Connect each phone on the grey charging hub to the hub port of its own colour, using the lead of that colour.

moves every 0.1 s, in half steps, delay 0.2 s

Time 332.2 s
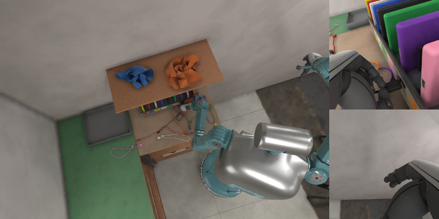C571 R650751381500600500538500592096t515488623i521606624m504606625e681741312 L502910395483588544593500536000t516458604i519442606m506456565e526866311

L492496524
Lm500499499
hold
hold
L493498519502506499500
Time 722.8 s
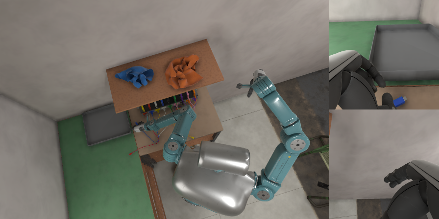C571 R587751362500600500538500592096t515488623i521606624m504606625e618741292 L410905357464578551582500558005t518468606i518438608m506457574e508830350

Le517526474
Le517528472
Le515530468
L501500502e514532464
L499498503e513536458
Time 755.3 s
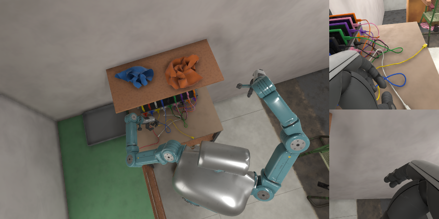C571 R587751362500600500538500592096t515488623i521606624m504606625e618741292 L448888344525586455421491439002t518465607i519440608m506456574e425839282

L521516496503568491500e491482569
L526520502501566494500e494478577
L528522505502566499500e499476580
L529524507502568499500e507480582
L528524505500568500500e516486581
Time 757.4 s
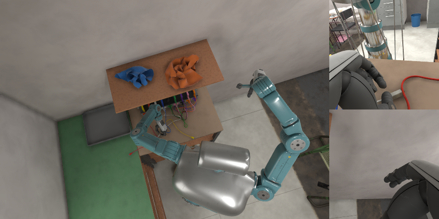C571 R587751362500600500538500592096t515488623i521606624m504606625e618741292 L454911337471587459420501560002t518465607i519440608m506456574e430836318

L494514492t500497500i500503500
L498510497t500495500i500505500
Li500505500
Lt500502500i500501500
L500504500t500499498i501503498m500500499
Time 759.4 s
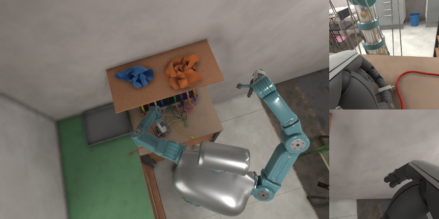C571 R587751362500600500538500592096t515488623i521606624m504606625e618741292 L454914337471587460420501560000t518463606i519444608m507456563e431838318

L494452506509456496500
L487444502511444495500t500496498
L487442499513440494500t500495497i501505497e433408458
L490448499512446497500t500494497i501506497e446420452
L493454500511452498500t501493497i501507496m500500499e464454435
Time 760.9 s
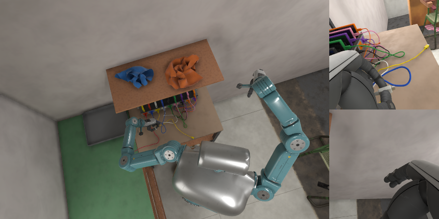C571 R587751362500600500538500592096t515488623i521606624m504606625e618741292 L449888343530591470428501430000t518463606i519444608m507455563e419828274

L488490508496432493500t500497499e545530438
L489490509497432492500m500500501e546526440
L491492516500432493500t501496498i501505497
L495498521499432496500i501504498
L501502526499432498500t501496498
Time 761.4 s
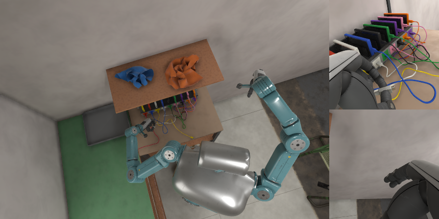C571 R587751362500600500538500592096t515488623i521606624m504606625e618741292 L447885346548587491482500402000t517463606i519444608m507455563e429835257

L503504529500432500500t501495498i501505497e559542477
L504502531502432499500i500506497m500500499e577562489
L502502532500430500500t501493497i501507496e576562502
L502504532500430500500e567556513
L502504532500430500500t501491495i502508495e563554525
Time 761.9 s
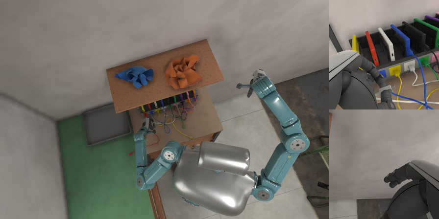C571 R587751362500600500538500592096t515488623i521606624m504606625e618741292 L447885354546586521542500409000t518463606i519444608m507455563e443844250

L502506532500430500500t501492496e562554538
L503506534499430503500i501509495e556550554
L506510537499430503500t501492496e548548569
L511516541499432503500e541546583
L517524547499432503500e535540599
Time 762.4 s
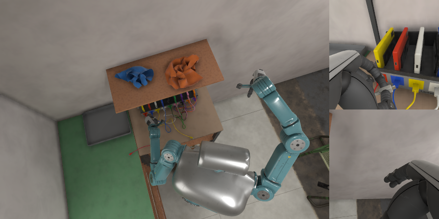C571 R587751362500600500538500592096t515488623i521606624m504606625e618741292 L447886363526586543587499451000t518463606i520444608m507455562e460858258

L523528552499430503500e528532614
L523528552499436503500e524520619
L521526549498444504500e520508612
L512518540498460501500e515500586
L505508528500480500500t501493497i500507496e508498552
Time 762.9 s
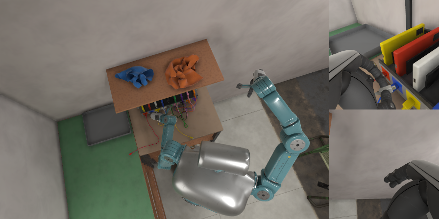C571 R587751362500600500538500592096t515488623i521606624m504606625e618741292 L451892376495587550600500509000t518463606i521445608m507455562e468867283

L497502514500494500500t501496498i499505497
L498500504i499504498
Lm500500501
hold
hold
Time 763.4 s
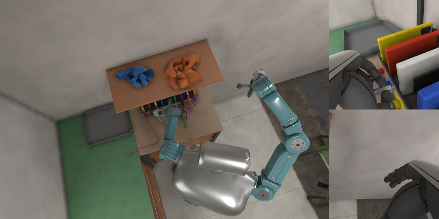C571 R587751362500600500538500592096t515488623i521606624m504606625e618741292 L452895382485587547596502528000t518463606i519445608m507455562e471867296

hold
hold
hold
hold
hold
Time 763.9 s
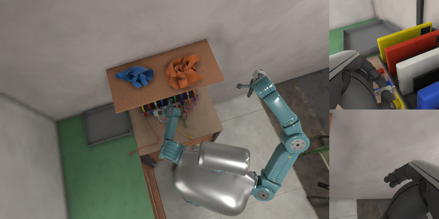C571 R587751362500600500538500592096t515488623i521606624m504606625e618741292 L452895382485587547596502528000t518463606i519445608m507455563e471867296

hold
hold
hold
hold
hold
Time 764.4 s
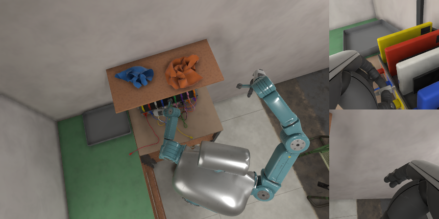C571 R587751362500600500538500592096t515488623i521606624m504606625e618741292 L452895382485587547596502528000t518463606i519445608m507455563e471867296

hold
L499498503498494501500
L496496505498490504500
L497496507497490507500
L496494505499490506500
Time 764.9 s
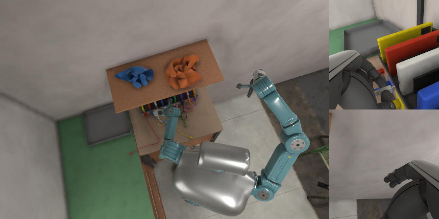C571 R587751362500600500538500592096t515488623i521606624m504606625e618741292 L452895382484587547596502529000t518463606i519445608m507455563e471867297

L498496504499494503500
hold
L500500500
hold
hold
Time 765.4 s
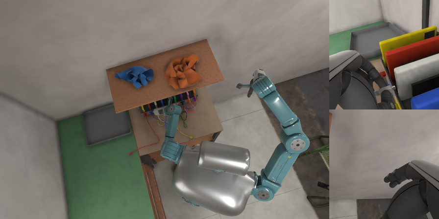C571 R587751362500600500538500592096t515488623i521606624m504606625e618741292 L451894383478587544593506535000t518463606i519445608m507455563e473867300

L498500501
L497500502
L498500504
L499500506
L499500506
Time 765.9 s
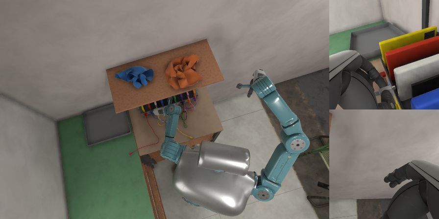C571 R587751362500600500538500592096t515488623i521606624m504606625e618741292 L451894384478587544593506535000t518463606i519445608m507455563e473867301

L498500504
L498500504t500496498
Lt500495498i501505497
Lt501494497i501506496
Lt501493497i501507496
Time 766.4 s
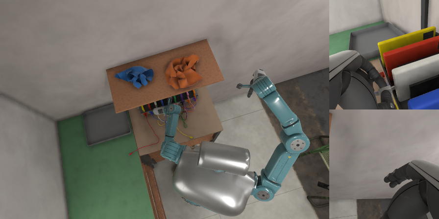C571 R587751362500600500538500592096t515488623i521606624m504606625e618741292 L450894384478587544593506535000t518463606i519444608m507455563e473867301

Lt501492496i501508495m500500499
L500500500497498499500t502487493i503512492m500501500
L501500502495492496500t503483490i504516489
L499500503495490496500t503484491i504515490m500499500
L499500506t502489494i502511493m500499499
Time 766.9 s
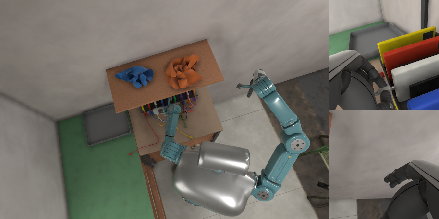C571 R587751362500600500538500592096t515488623i521606624m504606625e618741292 L450894384478587543593506536000t517463606i519444608m507455563e473867303

L498500508502500499500
L498502508509500496500t502487493i502513491
L500500507506500498500t503486492i498514491
L500498507486500504500t505484491i498515489
L499498506481502508500t505483490i502517488
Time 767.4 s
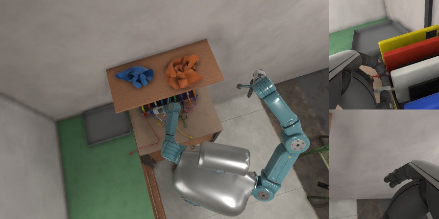C571 R587751362500600500538500592096t515488623i521606624m504606625e618741292 L450894385479588543592503540000t516462606i524445608m507455562e474867304

L498500504497502502500
L499502503508500497500
hold
hold
hold
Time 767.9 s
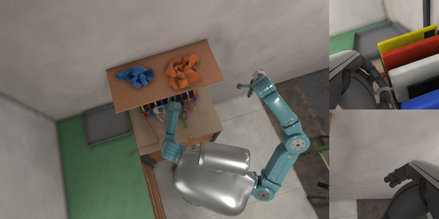C571 R587751362500600500538500592096t515488623i521606624m504606625e618741292 L450893385477589540592506539000t516462606i519444609m507455562e475866305

L498500504
hold
hold
hold
hold
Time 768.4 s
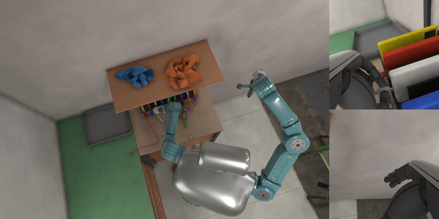C571 R587751362500600500538500592096t515488623i521606624m504606625e618741292 L450893385478589540592505539000t516462606i519444609m507455562e475866305

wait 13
Lt506483490
hold
hold
L499502506509496499500
L500502507513494498500
L498500508506494494500
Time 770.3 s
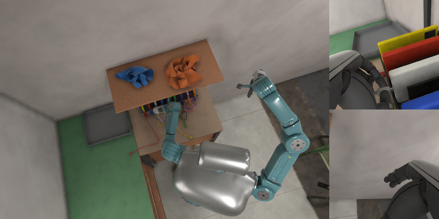C571 R587751362500600500538500592096t515488623i521606624m504606625e618741292 L450893385478589540592505540000t516462606i519444609m507455562e475866305

L498500508497498492500
L498500508505500504500e493500500
L498504508516500516500
L497502507509500511500
L498500508498502497500
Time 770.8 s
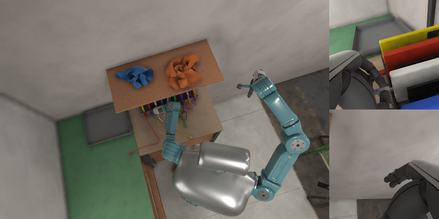C571 R587751362500600500538500592096t515488623i521606624m504606625e618741292 L450893385478587544590501543000t516462606i519444609m507455562e475867305

L497498509
L497498509498500497500
hold
L498500508
hold
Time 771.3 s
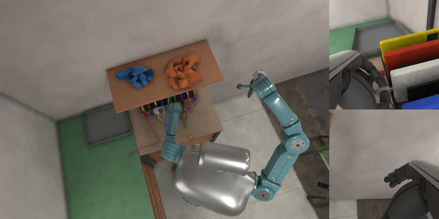C571 R587751362500600500538500592096t515488623i521606624m504606625e618741292 L450894385476586545590502543000t516462606i519444609m507455562e475867304

L499500506503500501500
L499500503506500501500
L499500503506500501500
L497500507
L497500509506500498500
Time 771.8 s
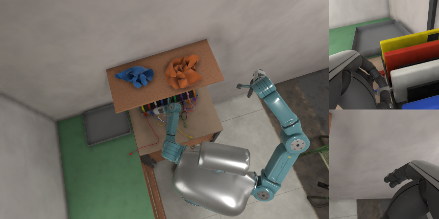C571 R587751362500600500538500592096t515488623i521606624m504606625e618741292 L450894385476585547590502543000t516462606i519444609m507455562e475867303

L497500509512500497500
L497500509506500498500
L497496509486500504500
L498496511483500507500t507483491
L498498511497500502500
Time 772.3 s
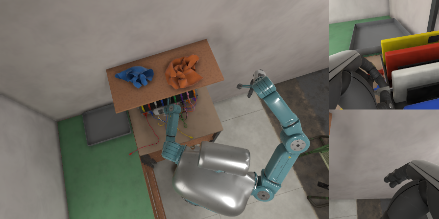C571 R587751361500600500538500592096t515488623i521606624m504606625e618741292 L450894385476584550590499544000t516462606i519444609m507455562e476867303

L498500508508500497500
L497500507
hold
hold
L498500504t503491495i501509494
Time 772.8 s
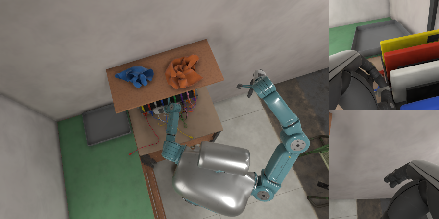C571 R587751362500600500538500592096t515488623i521606624m504606625e618741292 L450893386476585547590501544000t518462606i519444609m507455562e476867304

Lt499500500i500501500
L498502501t500501500i500499500
L499502498502502499500t500502500i500498500
L501504494499510488500t501502500i500497500
L502504489496518476500t500503500i500497500
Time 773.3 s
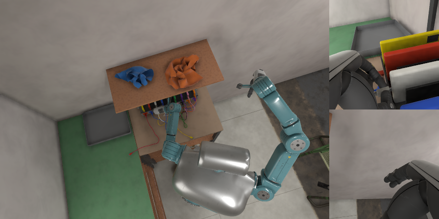C571 R587751362500600500538500592096t515488623i521606624m504606625e618741292 L450893386476584548590501544000t517464607i519444609m507455562e476867303

L502504482492524467500t500505500i500494499m500501504e472500473
L504502481493526461500m500502507e455496472
L503502486501518451500t500502500i499497499m500501508e457494476
L502502492508510444500m500501507e473496477
L499500496515504439500m500500505e473496475
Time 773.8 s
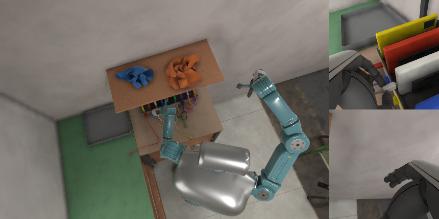C571 R587751362500600500538500592096t515488623i521606624m504606625e618741292 L452895382507588546593478528007t518469606i519437608m507456567e468867296

L501500497516500438500e480496477
L501500497517498436500m500500502e478496478
L501502497516500434500e479494480
L501502497514500435500
L501500497514500435500
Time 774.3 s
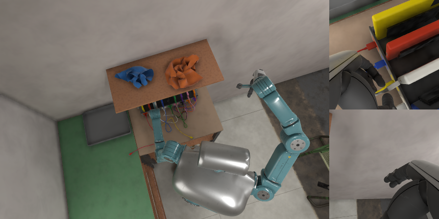C571 R587751362500600500538500592096t515488623i521606624m504606625e618741292 L454894382548568556571433521007t518469606i518437608m507457573e463866292

L502502499514500435500
L502502499515502437500
L501500497513502443500
L501500497511502452500
L500500500506500469500
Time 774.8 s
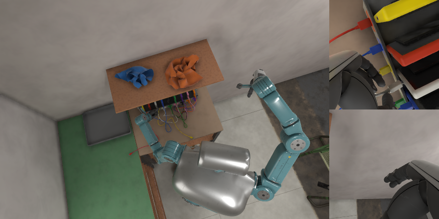C571 R587751362500600500538500592096t515488623i521606624m504606625e618741292 L455893381575523562522403510006t518469606i518437608m507457574e463866292

hold
hold
hold
hold
hold
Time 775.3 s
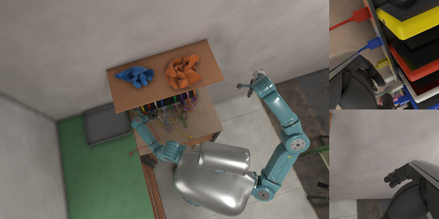C571 R587751362500600500538500592096t515488623i521606624m504606625e618741292 L455892381578502562498400505006t518469606i518437608m507457574e462865295

L502502499
hold
L502502499
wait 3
Lt500495500i501505500
L501498502
L502498503
Li500505500
L501500504498500501500i500505500
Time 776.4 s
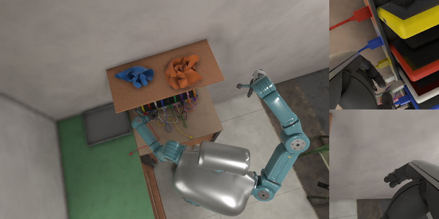C571 R587751362500600500538500592096t515488623i521606624m504606625e618741292 L455892381578502562498400505002t518465606i518440608m507457574e463865294

Lt500499500i500505500
L498500504497500499500t500502500i501505500
L498500504t500503500i501505500
L497500507494500499500t501497498i501503498m500500499
L496498508492500498500t501491496i501506496m500500497
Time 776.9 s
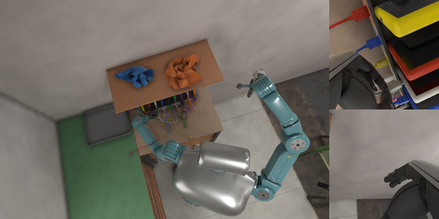C571 R587751362500600500538500592096t515488623i521606624m504606625e618741292 L455892382578503562499400506000t517464607i519446608m507457574e462865295

L495496511492500498500t502487494i502509493
L494496513492500498500m500500497
L494496516490500499500m500500497
L493496519493500500500i502509495m500500497
L492496517496500501500m500500497
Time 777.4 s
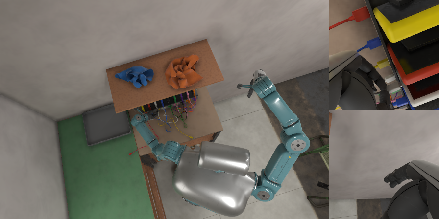C571 R587751361500600500538500592096t515488623i521606624m504606625e618741292 L455892382579506561497401514000t516462605i519448607m507457571e460864298

L494496516m500500497
hold
Lm500500497
hold
L498498511508500502500t504492496i502508495
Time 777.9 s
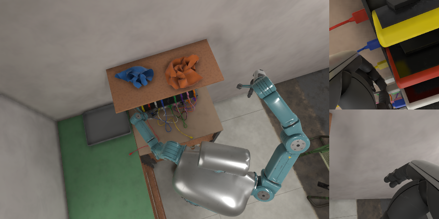C571 R587751361500600500538500592096t515488623i521606624m504606625e618741292 L454892383579509561497402518000t515462605i519448607m507457567e459864299

L497498507519500504500t503498499i500501498m500500502
L499500503521500503500t502504501i499493500m500500504
L502502499513500501500t502507503i499490501m499500509
L498502494t502508503i499490501
L492500488t502507502i499494501
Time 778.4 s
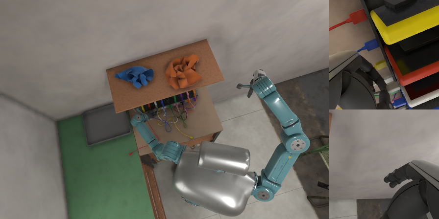C571 R587751362500600500538500592096t515488623i521606624m504606625e618741292 L455892383578504562498400509000t516463605i519446607m507457566e461865297

L481498479501502502500t501502500i500499500
L472494468501508504500t500499499
L462488458502520513500
L455480451503536527500t499495498i500503499m500500499e432474474
L453474445507548536500t500499499i500501499m500500501e412460465
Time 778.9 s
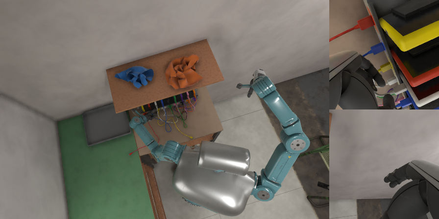C571 R587751362500600500538500592096t515488623i521606624m504606625e618741292 L451892379580504560500400507008t518470607i518437608m506457574e459864294

L454470442511554538500t500497499i500503499m500500499e407446459
L457472447516556538500t501496498i501504498m500500497e422448466
L462480454517556537500
L469486461517554537500t500502501i500499501m500500502
L472490466520554537500i499497502m500500502
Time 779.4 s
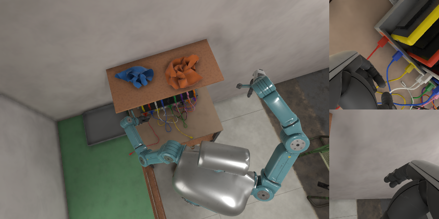C571 R587751362500600500538500592096t515488623i521606624m504606625e618741292 L440886363593527525530405492002t518466605i518440607m506457572e439854286

L474494469523554535500m500500502
L474496469528554532500m500499501
L474496469531554528500
L476496468532554527500
L476496468534554523500m500500501
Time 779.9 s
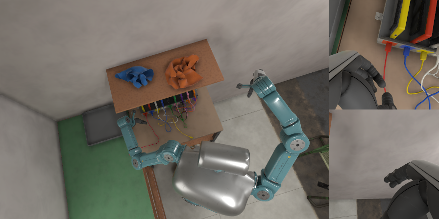C571 R587751362500600500538500592096t515488623i521606624m504606625e618741292 L431885352581558487545426451005t518468606i518438608m506457573e431846278

L476496468537554519500
L474496469539556515500
L474498469538556510500
L476500468533558507500
L479504468526562502500
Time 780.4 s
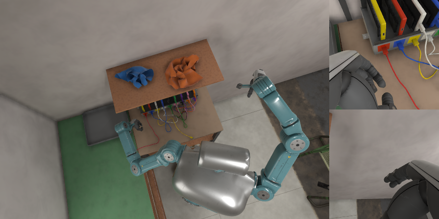C571 R587751362500600500538500592096t515488623i521606624m504606625e618741292 L424884344561576476526452416005t518468606i518438608m506457574e431844271

L479506468519566499500
L479506468517566496500
L480506470514568496500
L480508470514568496500
L480508470513568494500e468462531
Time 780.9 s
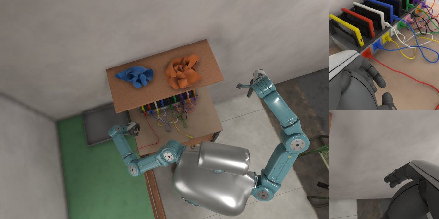C571 R587751362500600500538500592096t515488623i521606624m504606625e618741292 L418885335543583465475474407005t518468606i518438608m506457574e428841271

L482508469511568491500e462450530
L480506467509568489500e466452535
L480508467509566489500e472460538
L482508469508566487500e477464542
L480508467507568486500e481464544
